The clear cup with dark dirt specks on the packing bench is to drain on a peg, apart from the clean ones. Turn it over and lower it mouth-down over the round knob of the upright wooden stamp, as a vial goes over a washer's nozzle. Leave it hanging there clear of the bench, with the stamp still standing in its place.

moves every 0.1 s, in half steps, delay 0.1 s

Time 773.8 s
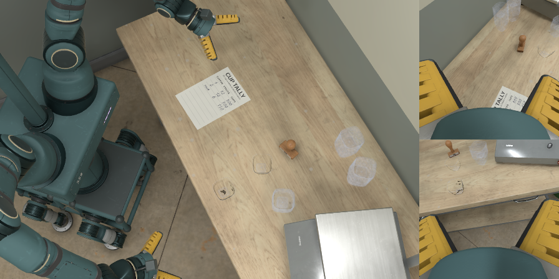C570 R475852299577553537541504409087e394757302 L514839453582543462447531421087e430746475

hold
R503504507
R508510514499500502500
R516522533498498503500
R524536549497498505500
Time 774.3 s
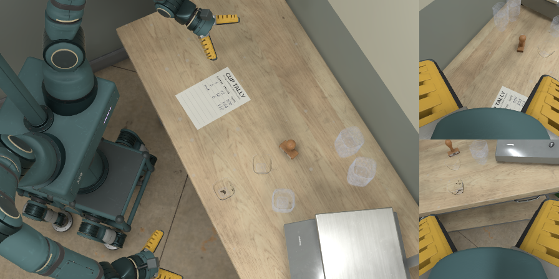C570 R476854301576553536541504409087e395757302 L514839453582543462447531421087e430746475

R534550569493498508500
R541558580492498509500
R544560587494496510500
R543562588494496510500
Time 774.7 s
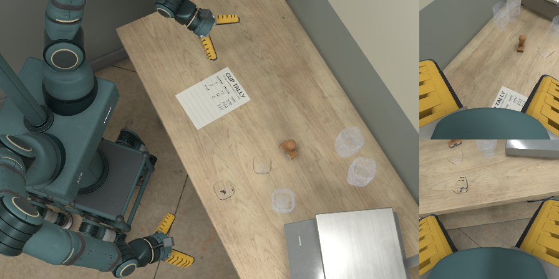C570 R484866318572560536543503410087e408763302 L514839453582543462448531421087e430746475

R544562587492498509500
R543562588492498509500
R543562588492498509500
R542562586492498509500
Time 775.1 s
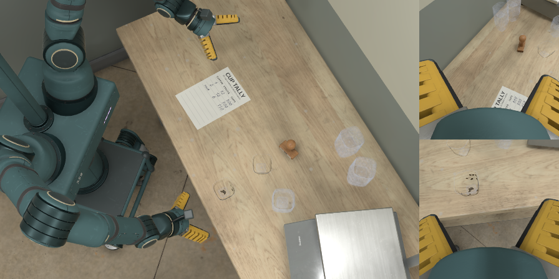C570 R492877334567566534544501410087e421768307 L514839453582543462448531421087e430746475

R543558581493498508500
R538552574495498509500
R527538556496498507500
R516524535
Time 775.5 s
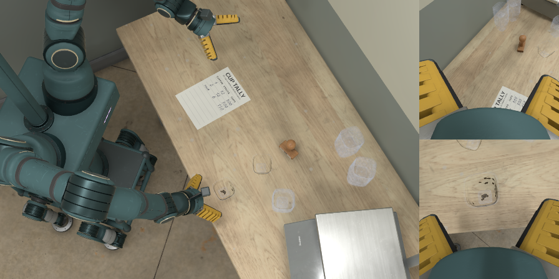C570 R500889350562571533546500411087e438776320 L514839453582543462448531421087e430746475

R509512520
R505504508
hold
hold
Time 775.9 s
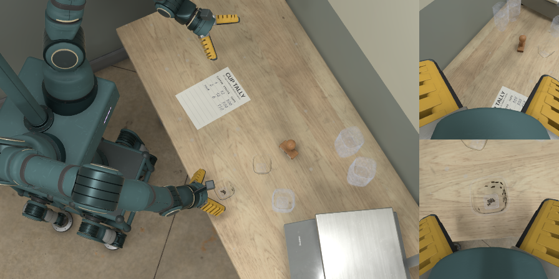C570 R502891354562572532546500411087e442778325 L514839453582543462448531421087e430746475

R505508503500500500490
R512518507
R525532513
R534540518
R534542520
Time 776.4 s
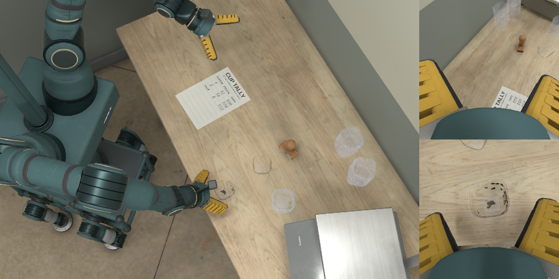C570 R505895355562572532546500411078e445781327 L514839453582543462447531421087e430746475

R531538518
R520524509
R511512504
R503504502
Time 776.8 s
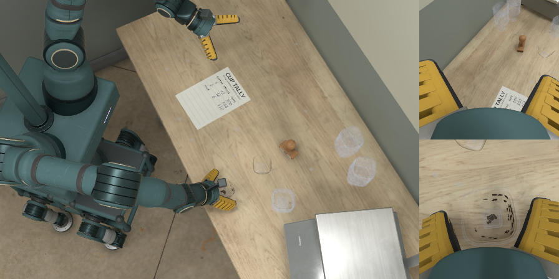C570 R511902358562572532547500411078e450789330 L514839453582543462447531421087e430746475

hold
hold
R500500500500500500486
hold
hold
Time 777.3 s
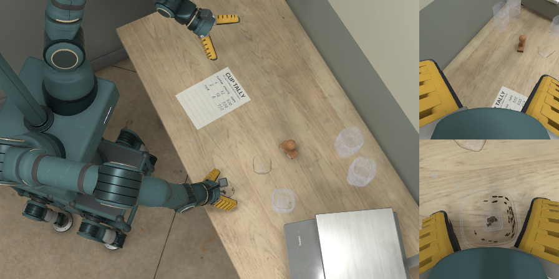C570 R511903359562572532546500411078e451790330 L514839453582543462448531421087e430746475

hold
hold
hold
hold
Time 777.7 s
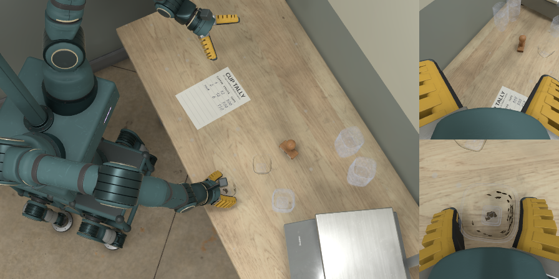C570 R511903359562572532546500411065e451790330 L514839453582543462447531421087e430746475

hold
R501500498500500500518
hold
R500500500
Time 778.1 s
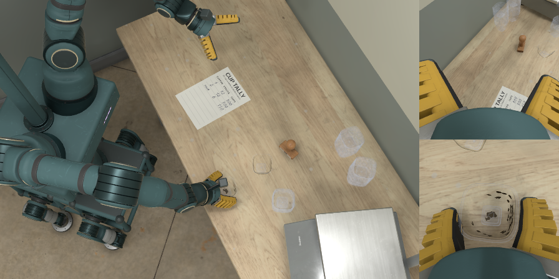C570 R512903359562572532546500411065e451790330 L514839453582543462447531421087e430746475

hold
hold
hold
R500500500499502502500
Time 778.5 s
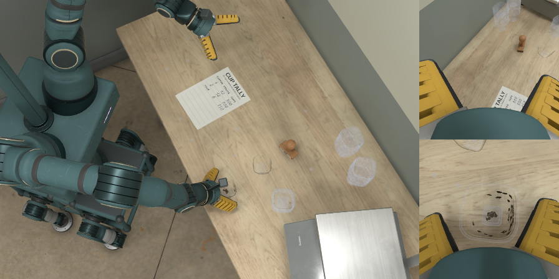C570 R511903359562572532546500411083e451790330 L514839453582543462447531421087e430746475

R500500500499504502500
R502500501499506502500
R503502502498512503500
R505502503498516503500
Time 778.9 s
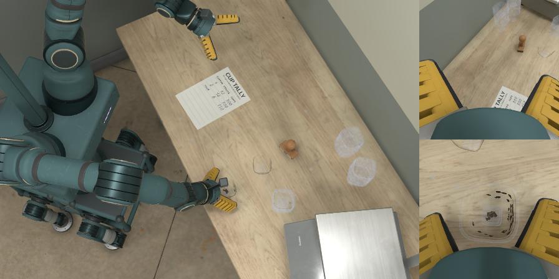C570 R512903359562573530543500410083e451789332 L514839453582543462447531421087e430746475

R505500503497518505500e508488553
R506500501497518505500e508488561
R505500503497518505500
R503500502498516503500e504494549
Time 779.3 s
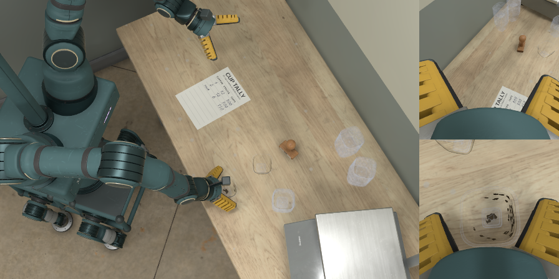C570 R513903359562575521532500405083e452787342 L514839453582543462447531421087e430746475

R502500501499510502500e503496539
R502500501499506502500
hold
hold
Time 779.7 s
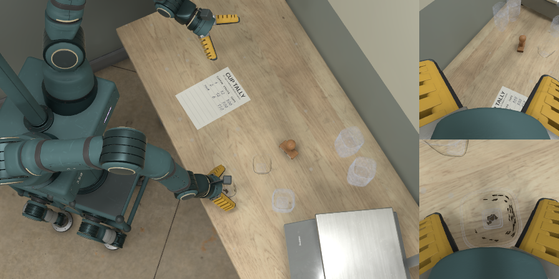C570 R513903360562577516525500403083e453786350 L514839453582543462447531421087e430746475

hold
R501500498500498500500e500500500
R501500498500496500481e500502500
Re500502500
hold
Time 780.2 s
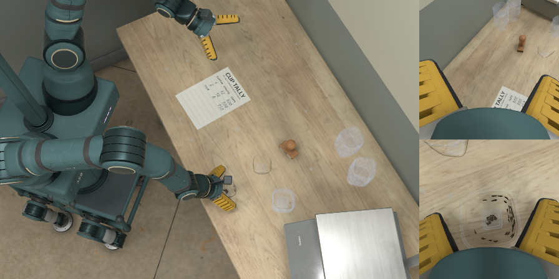C570 R513903359562577517527499404083e453787350 L514839453582543462448531421087e430746475

R500500500
hold
hold
hold
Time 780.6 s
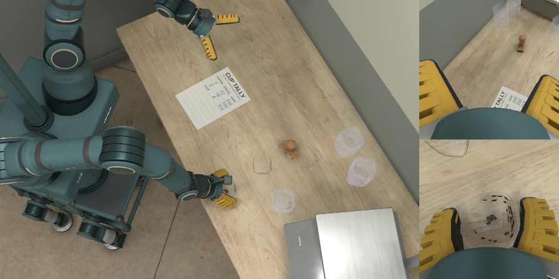C570 R513903359562577517527499404065e453786350 L514839453582543462447531421087e430746475

R500502500500500500496
hold
hold
hold
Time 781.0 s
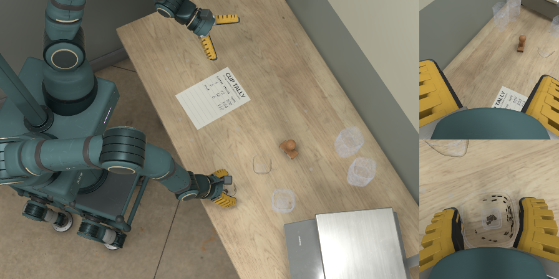C570 R513903359562577517527499404064e453786350 L514839453582543462447531421087e430746475

hold
R500488500e497490510
R500474500e490476517
R502462501e487470522
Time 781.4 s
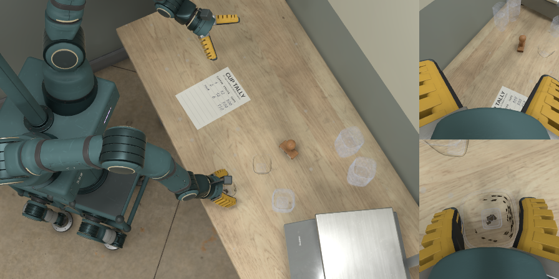C570 R513902359562577517527499404063e453786351 L514839453582543462447531421087e430746475

R500466500e486472520
R500478500e490482513
Re497494505
hold
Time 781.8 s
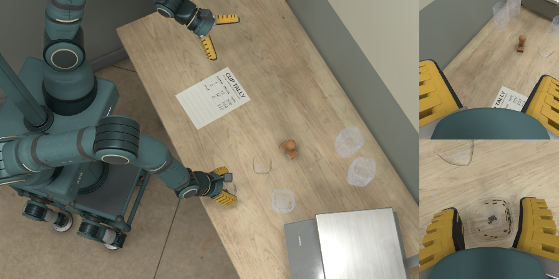C570 R513896359562577517527499404064e450780354 L514839453582543462447531421087e430746475

R500500500500500500508
R498504499
R498508499
R496518500
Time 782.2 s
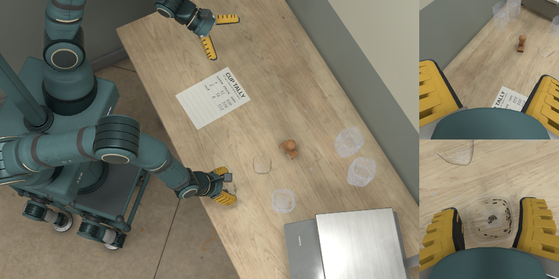C570 R513896359562577517527500404067e451781354 L514839453582543462447531421087e430746475

R494526499
R492526498
R494520499
R496510500
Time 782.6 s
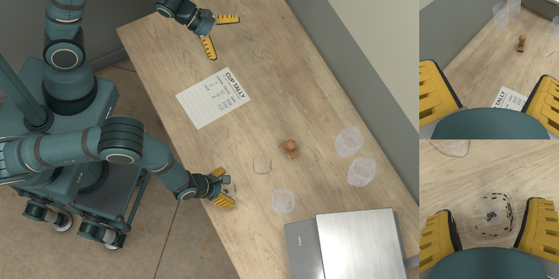C570 R512901359562577517527499404073e452784356 L514839453582543462447531421087e430746475

hold
R500500500
R500500500502500501487
hold
hold
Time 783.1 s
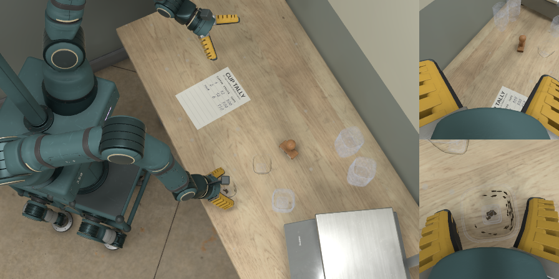C570 R512902359562577517527500404073e453785355 L514839453582543462447531421087e430746475

hold
hold
hold
R500500500500500500495
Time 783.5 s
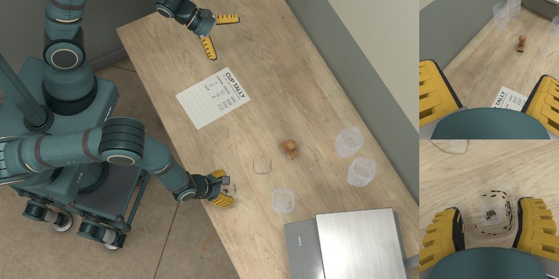C570 R512902359562577517527500404062e453785355 L514839453582543462447531421087e430746475

hold
hold
R500486500
R500472500
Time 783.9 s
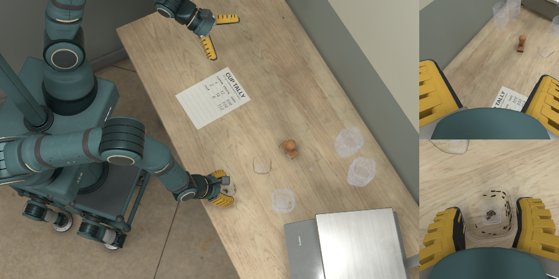C570 R512902359562577517527500404060e453785355 L514839453582543462447531421087e430746475

R500462500
R500466500
R502478501
R500492500
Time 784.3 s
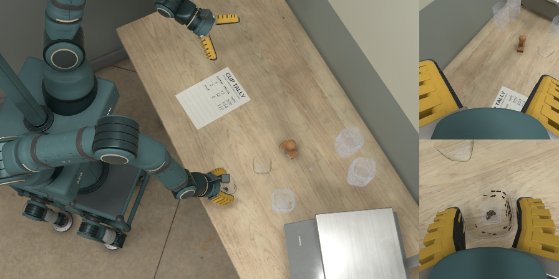C570 R512895359562577517527500404060e450779354 L514839453582543462447531421087e430746475

hold
hold
R503490502502500501500 L500500500500500500485
R509476505507502504500
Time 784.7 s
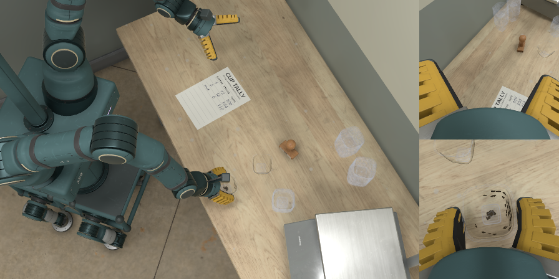C570 R512894359562577517527500404060e449779354 L514839453582543462447531421087e430746475

R515458509514506508500
R517446510520510514500
R522444513524510519500
R525448513527512521500
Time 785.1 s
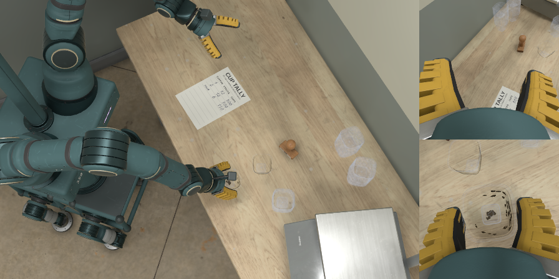C570 R515885361557579522521512403060e445774345 L514839453582543462447531421073e430746475

R526458511531514523500
R523468512531514523500
R522474511532514521500
R521478512532514521500
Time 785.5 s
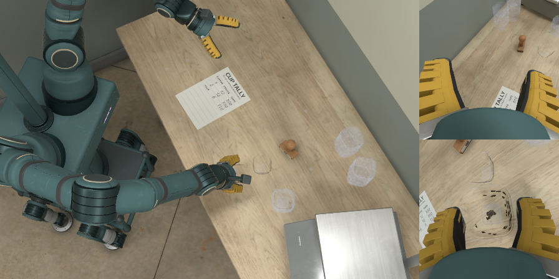C570 R520877363547582534508534406060e441780320 L514839452582543462447531421072e430746475

R522478513532514521500
R521478515531514523500
R521478515531514523500e504564463
R521478515532514521500e502572462
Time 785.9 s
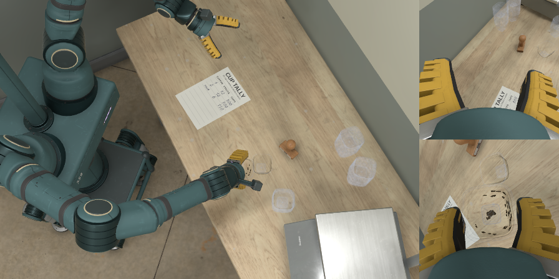C570 R524872366538580547492554416060e440791308 L514839452582543462447531421072e430746475

R522478511532514521500e506570471
R522478513531514523500e507562483
R521478515531514523500e509562489
R521478515531514523500e510566492 L501500498
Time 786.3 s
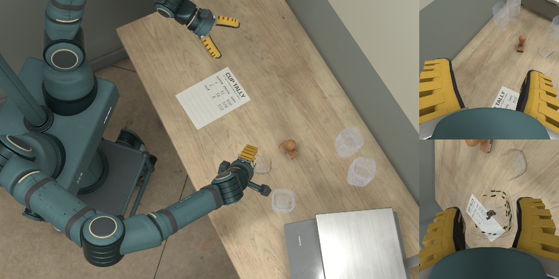C570 R529867369531573561474568431060e441805303 L514839453582543462447531421072e430746475

R521478512530514520500e509558496 L505498491496500502500
R523478512532514521500e511560502 L512498484491500507500
R522478513531514523500e512556507 L521498473488502512500
R522478513531514523500e511550509 L529494463484502516500e509500496
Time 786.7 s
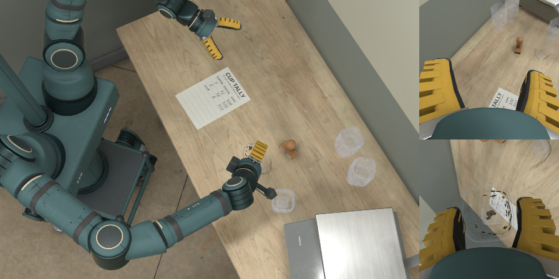C570 R533863371527563573457575451060e443817302 L516838450581544461447526420073e430746475

R521478512529514522500e510546511 L534494455480502518500
R521478512529514522500e512546514 L533494452477502519500
R522476513531514523500e510546515 L537492450476502521500e527510493
R521478515532514521500e510546518 L536492451476502521500
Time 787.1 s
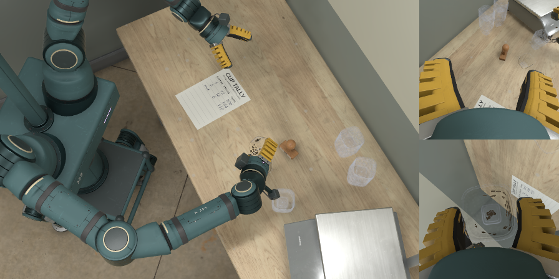C570 R538858374526551582440575472060e445827304 L523837441574548453443507418072e434747474

R522476513532514521500e509542520 L538490448476502521500
R522480513531516523500e509540520 L535494449476502521500
R522478513529514522500e508536521 L536492451477502519500
R522476513529514522500e507536523 L536492451477502519500
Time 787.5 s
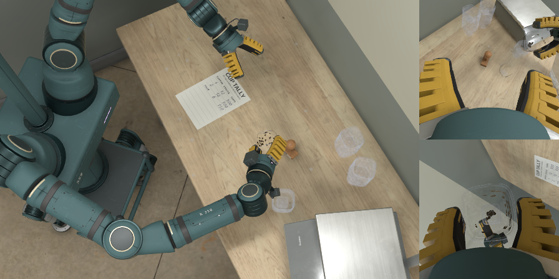C570 R542853377528536589427568495060e447836308 L530836431566550443442484420072e441750473

R522476513531514523500e507532523 L536492451476502521500
R522478513531516523500 L537494450476502521500
R521478512530514520500 L536494451476502521500
R521476512530514520500e504522516 L535492449476502521500
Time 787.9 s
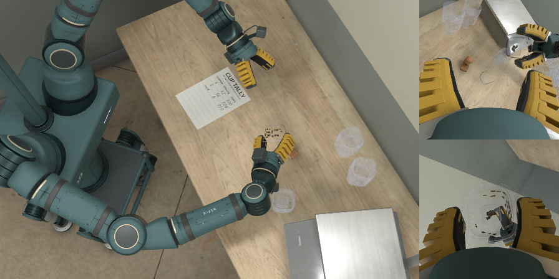C570 R547849379532522592417554516060e449842313 L538834420558548434445464425072e448754471

R522476513531514523500e504526521 L535490449476502521500
R522478513531514523500e505522519 L537492450476502521500
R523478512531516523500e502518515 L537492452476502521500
R521478512529514522500 L535492453477502519500
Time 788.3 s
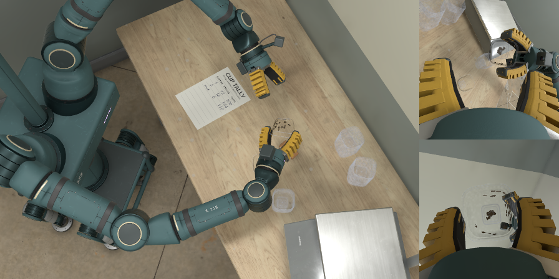C570 R552843382540506591413532536060e450847317 L546832409548544424451442435072e459760467

R519478511528514519500 L534492455480502518500
R518482508525512517500 L528494461482502515500
R513488505518508513500 L521496473487500511500
R507492504509504508500 L512496484491500507500
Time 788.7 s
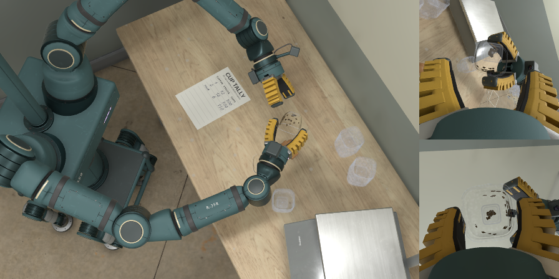C570 R555840384547497588413515547060e451849319 L552831401543540419457430443072e464764464

L504498493
hold
hold
L500500500
L501500498
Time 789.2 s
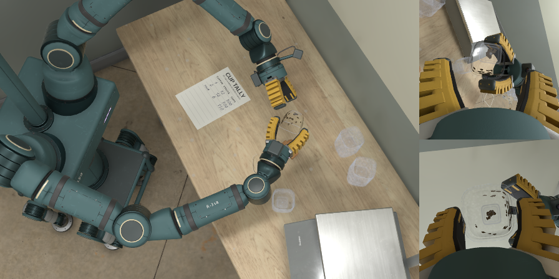C570 R556839384548495588413512548060e451849320 L553831400542538418459427445072e466765463

L505504491
L509508480
L517516464497500501500
L525522450497498501500
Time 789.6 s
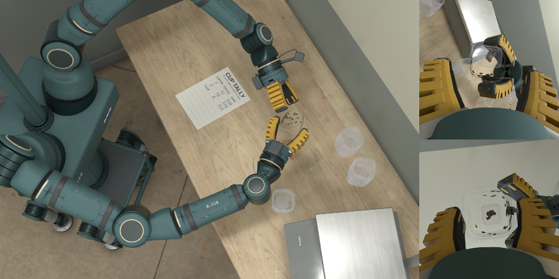C570 R556839384548495588413512548060e451849320 L554832397542538418459427445073e467766462

L527524451
L523520458
L515512471
L506506485
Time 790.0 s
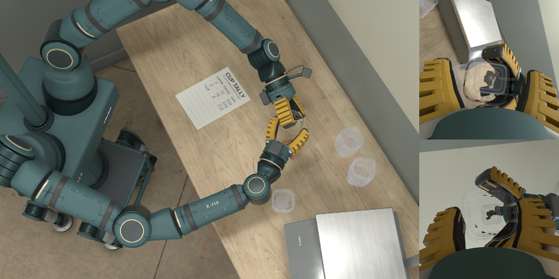C570 R556839384548495588413512548060e451849320 L559837388542538418459427446072e473772457

L503502495
L501500498
hold
L500500500499500502475
hold
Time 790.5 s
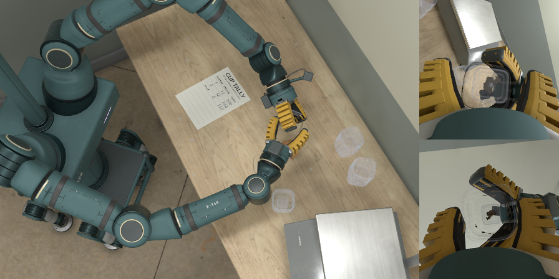C570 R556839384548495588413512548060e451849320 L560837386543538418459427445072e474773455

hold
hold
hold
hold
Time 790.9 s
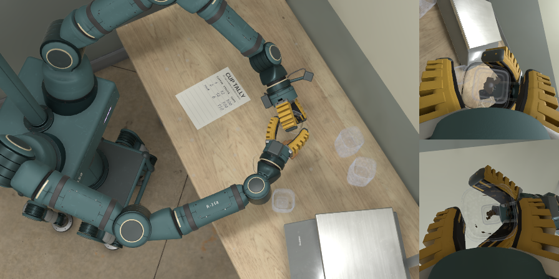C570 R556839384548495588413512548060e451849320 L560837386542538418460426446062e474773455

hold
hold
R500500500500500500516 L500500500500500500497
hold
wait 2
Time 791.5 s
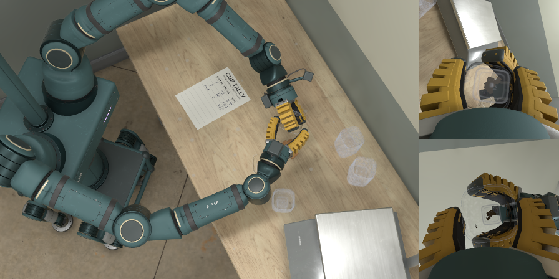C570 R556839384548495588413512548060e451849320 L560837386542538418460426446051e474773455

hold
hold
R498500496
R494500490
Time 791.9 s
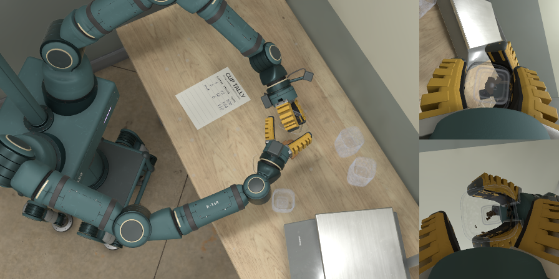C570 R556839384548495588413512548079e451849319 L560837386542538418460426446051e474773455

R486502473
R476504458
R472504446 L500506500504500498500
R469504442 L502514501508498498500
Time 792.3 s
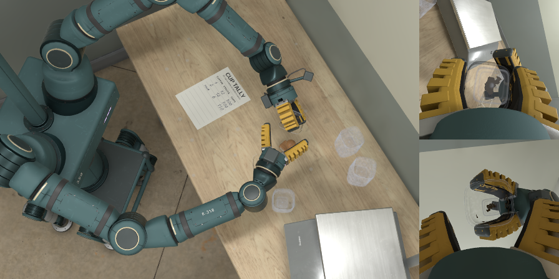C570 R552839378548495587413512548079e448850315 L560837386542538418460426446050e474773455

R473504451 L505530503515496495500
R481504465 L509548505523494493500
R490502482 L509562508530492492500
R497502493 L511570509536490491500
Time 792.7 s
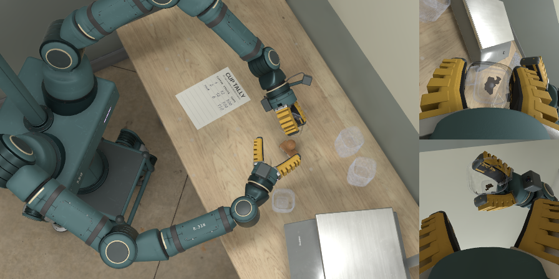C570 R547840369548495587413512548079e442852307 L561844387546546424459436436050e475774454

L511572509537490489500
L511574509537488489500
L511570509534490490500e516526489
L508562507530492492500
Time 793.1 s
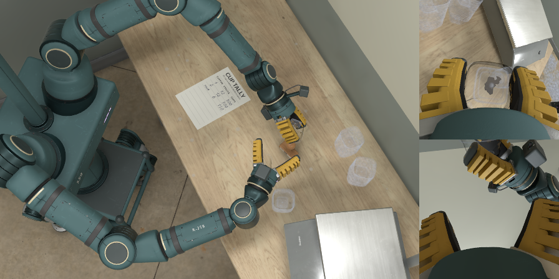C570 R547840368548495588413512548079e442852306 L563859389556559441460457419050e478778452

L505554503527494493500
L507554504528492491500
L511562509533490492500
L513564510534490490500
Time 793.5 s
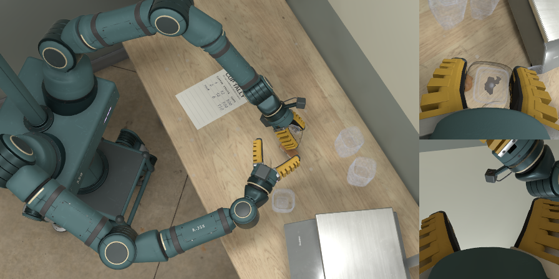C570 R547840369548495588413512548079e442852306 L564872390561567457463477410050e479780437

L514558508531492491500
L510544506524492491500
L505528503517494494500
L503516502
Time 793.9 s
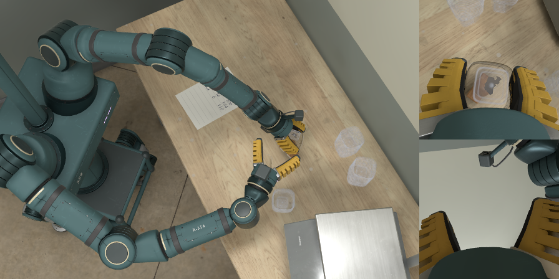C570 R547840369548495588413512548079e442852306 L567883392567570475467497406050e477786413

L502506501504498498500
hold
hold
hold
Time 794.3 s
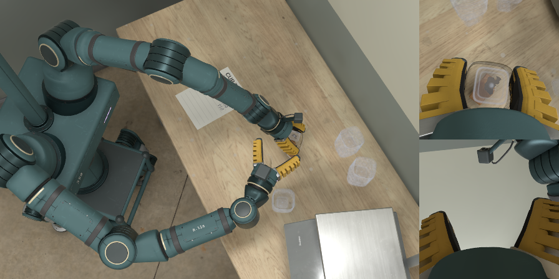C570 R547840369548495588413512548079e442852306 L567884392568569477468500405050e476788408

R500500500 L500508500
L500516500
L500532500
L500542500
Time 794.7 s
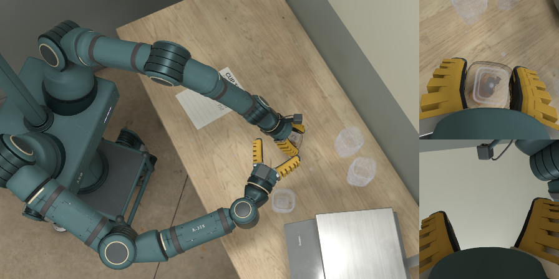C570 R547840368548495588413512548079e442852306 L567886392568569477468500405050e476790407

L499548502
L500540500
L500530500
L498522499
